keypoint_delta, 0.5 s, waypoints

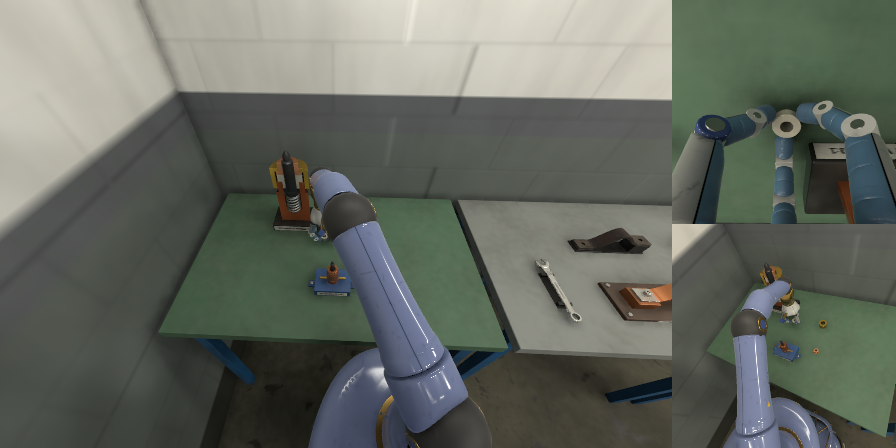R -39 704 599, 1 100 -1, -84 1 54, 24, tips 0 -17 147, 19 11 147, -19 11 147. Base. Camera 725, 0 73 68, 100 0 0

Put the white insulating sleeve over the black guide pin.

R503459481486501515515501488t500517490i479488488m521488487
